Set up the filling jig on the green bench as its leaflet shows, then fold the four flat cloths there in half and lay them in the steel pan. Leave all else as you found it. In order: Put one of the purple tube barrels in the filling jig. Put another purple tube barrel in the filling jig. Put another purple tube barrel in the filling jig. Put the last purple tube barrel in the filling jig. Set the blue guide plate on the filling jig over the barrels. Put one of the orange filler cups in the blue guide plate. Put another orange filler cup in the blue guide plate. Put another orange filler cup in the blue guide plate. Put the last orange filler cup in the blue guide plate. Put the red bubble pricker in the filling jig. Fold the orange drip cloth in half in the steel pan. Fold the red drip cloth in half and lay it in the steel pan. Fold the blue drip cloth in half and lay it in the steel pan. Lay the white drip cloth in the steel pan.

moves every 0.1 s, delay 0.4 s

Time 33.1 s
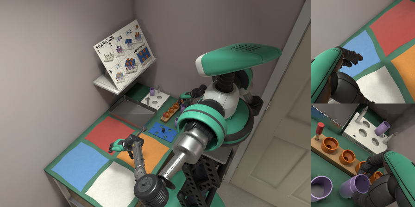C545 R553798544500600499418500557030t515523624i524568625m506568625r490543556l478542551e645740486 L457772425500600500586500449096t515512623i521394624m504394625r487393622l472396602e498693334

R469497519
R467499520
R466498520
R467498519
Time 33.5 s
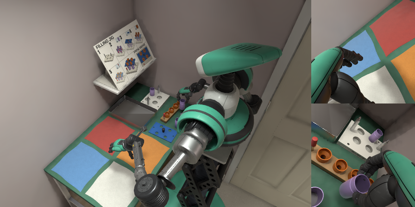C545 R549788547500600500418500558030t515523624i524568625m506568625r490543556l478542551e642741490 L457772424500600500586500449096t515512623i521394624m504394625r487393622l472396602e498693334

R467498519
R467498520
R467499520
R467500518
